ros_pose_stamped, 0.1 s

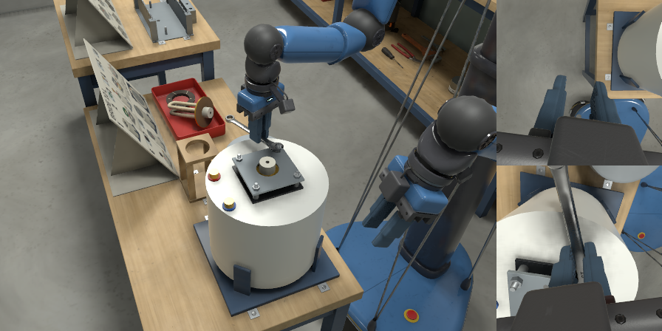R 500 -156 1003, 1 -1 -100, -98 -21 -1, 13. L 518 226 1083, 36 -12 -93, -32 -95 0, 30. Base. Camera 955 526 1691, -38 -61 -69, -85 52 1
right_pose: {position: {x: 0.4997, y: -0.1562, z: 1.0029}, orientation: {x: 0.779, y: -0.627, z: 0.007, w: 0.000}}
right_gripper: {position: 0.0133}
left_pose: {position: {x: 0.5179, y: 0.2262, z: 1.0825}, orientation: {x: 0.968, y: -0.160, z: 0.189, w: 0.032}}
left_gripper: {position: 0.0298}
base: {forward: 0.0000, left: 0.0000, turn_left: 0.000}

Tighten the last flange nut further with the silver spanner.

right_pose: {position: {x: 0.4940, y: -0.1547, z: 1.0025}, orientation: {x: 0.762, y: -0.648, z: 0.002, w: 0.001}}
right_gripper: {position: 0.0001}
left_pose: {position: {x: 0.5165, y: 0.2267, z: 1.0832}, orientation: {x: 0.968, y: -0.160, z: 0.190, w: 0.032}}
base: {forward: -0.0002, left: 0.0001, turn_left: 0.000}
